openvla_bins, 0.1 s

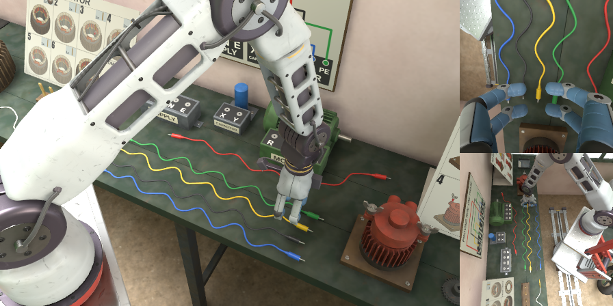R 144 131 1055, 0 69 73, 38 -67 64, 27, tips 18 -22 130, 18 21 131, -18 21 131, -18 -21 131. Base. Camera 965, -2 -65 -76

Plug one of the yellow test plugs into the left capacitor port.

131 134 134 128 134 134 54 128 128 128 128 128 128 128 128 128 128 128 128 128 128 128
